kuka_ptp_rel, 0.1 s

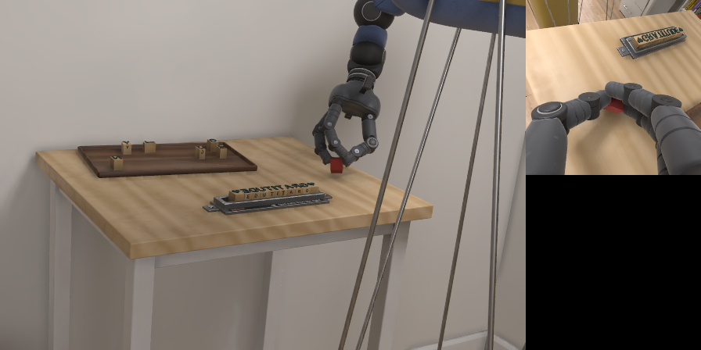R joints 63 73 -109 89 -44 39 70, 478 -494 849, -19 70 -69, 85 47 25, 3, tips 0 -15 174, 15 -2 172, -15 23 178. Torso joints 934. Base. Camera -190 944 1273, 49 -82 -29, -84 -53 9

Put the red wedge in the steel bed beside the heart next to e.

PTP_REL {A1 -0.22, A2 1.03, A3 1.29, A4 2.49, A5 0.82, A6 -1.24, A7 2.83}
GRIP(0.0)
